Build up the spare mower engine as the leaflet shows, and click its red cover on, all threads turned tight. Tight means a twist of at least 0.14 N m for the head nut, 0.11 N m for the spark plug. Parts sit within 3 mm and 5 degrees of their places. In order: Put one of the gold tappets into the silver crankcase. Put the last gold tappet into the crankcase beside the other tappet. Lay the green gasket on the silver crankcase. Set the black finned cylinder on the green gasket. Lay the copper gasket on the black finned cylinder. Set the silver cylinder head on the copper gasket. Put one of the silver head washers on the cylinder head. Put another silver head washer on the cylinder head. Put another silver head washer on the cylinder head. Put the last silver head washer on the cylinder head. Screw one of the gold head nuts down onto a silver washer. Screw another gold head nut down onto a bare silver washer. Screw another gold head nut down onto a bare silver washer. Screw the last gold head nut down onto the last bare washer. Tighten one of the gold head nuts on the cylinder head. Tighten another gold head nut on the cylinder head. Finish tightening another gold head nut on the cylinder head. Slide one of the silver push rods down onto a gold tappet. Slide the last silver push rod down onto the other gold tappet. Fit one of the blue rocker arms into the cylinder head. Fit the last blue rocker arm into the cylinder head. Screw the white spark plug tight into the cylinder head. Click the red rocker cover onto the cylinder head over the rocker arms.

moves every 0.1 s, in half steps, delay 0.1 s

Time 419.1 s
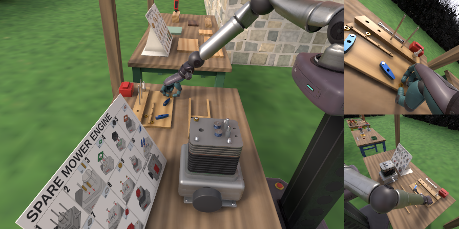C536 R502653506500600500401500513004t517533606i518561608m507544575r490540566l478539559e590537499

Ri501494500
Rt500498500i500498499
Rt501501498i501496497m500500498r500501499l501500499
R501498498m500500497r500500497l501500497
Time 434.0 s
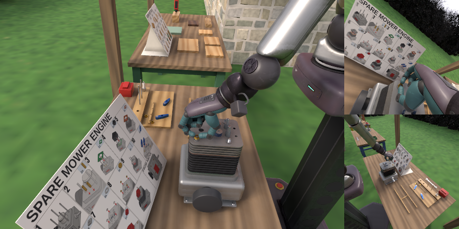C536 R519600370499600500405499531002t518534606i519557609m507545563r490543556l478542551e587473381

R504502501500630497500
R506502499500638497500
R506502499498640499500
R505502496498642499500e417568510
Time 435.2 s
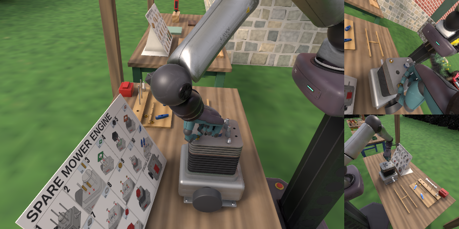C536 R520600369499600501582500557002t518534606i519558608m507545563r490543556l478542551e551501402

R502500501498520499500
R502500501
hold
Rt501506497
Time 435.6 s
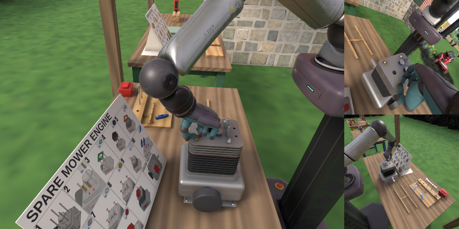C536 R520600369500600501593500538002t518534606i519557608m507545563r490543556l478542551e548504408

R503500502500470500500t500503499i500497499e493512503
R503500502500428500500t500499500i500501500
R503500502500390500500t500497500i500503500
R503500502500370500500t500496501i500504500
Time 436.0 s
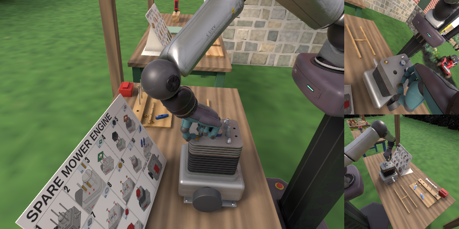C536 R520600369500600500587500549002t518534606i518558608m507545563r490543556l478542551e548505408

R503498502500362500500t500497500e529456466
R502496504500360500500t500501500i500503500m500500501r500499501l500500501
R502496504502360501500m500499505r500498503l501498503
R502498504502360501500t500501500i500501500m500500506r500496505l501497504
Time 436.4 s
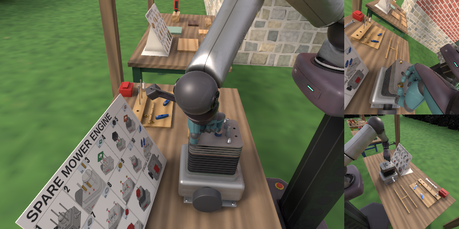C536 R520601369500600500531500595008t518530606i518562608m507545563r490543556l478542551e552499404

R502498504502360501500m500500506r500498506l500499504
R502498504500360500500m499500506l500499502
R500496503500360500500r500499503l500500502
R500496503500360500500m500499504r500500502
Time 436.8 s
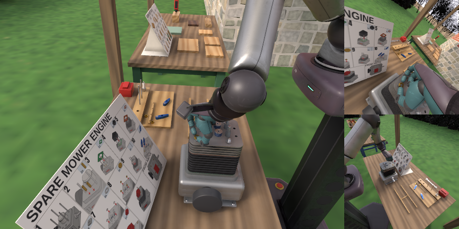C536 R519601370500600500456500590007t518532606i518563608m507544570r490540562l478540556e557489407

R500498503500360500500m500500502r500500502l501500502
R500498503499360502500m500500501r500500502
R503498502499360502500r500500502l500500502
R503498502499360502500
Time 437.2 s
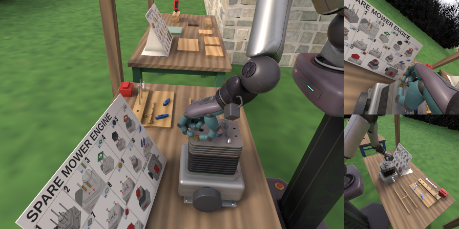C536 R519601370500600500409500542006t518531606i518563608m506544574r490540564l479540557e563481417

R503498502500360500500l500500501e520490590
R500498503500360500500
R500498503500360500500
R498498503497360500500
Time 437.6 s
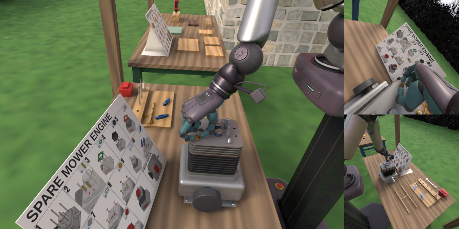C536 R519601369500600501410501457007t518531606i518563608m506544574r490540566l478539559e567478430

R498498503497360500500
R497498505498362499500
R497500508498392499500
hold
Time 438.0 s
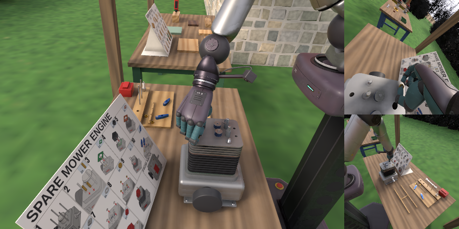C536 R519601369500600500458500409007t518531606i518563608m506544574r490540566l478539559e565481436

R498500506500472500500
R500498503500492500500
hold
R500498500
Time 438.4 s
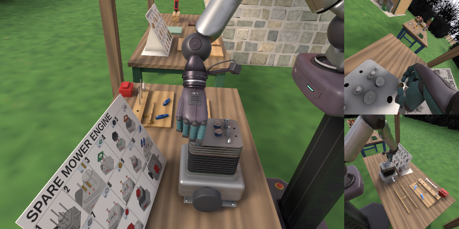C536 R519601370500600500494500400007t518531606i518563608m506544574r490540566l478539559e562484436

Rt500505500i500494499
R499498502
R500496500
Rt500498500i500499500
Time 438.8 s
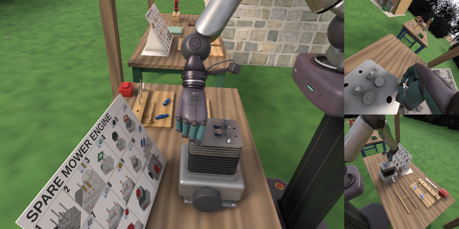C536 R518601369500600500494500400001t518535607i518559608m506544574r490540566l478539559e562484436

R500498500500506500500t500501498i501496498m500500499r500501499
R502498501500528500500m500500497r500500498l501500498e511488495
R500498503500550500500t500503498i501495498m500500497r500500497
R502498504500566500500t500505498m500500497r500500497l500500497
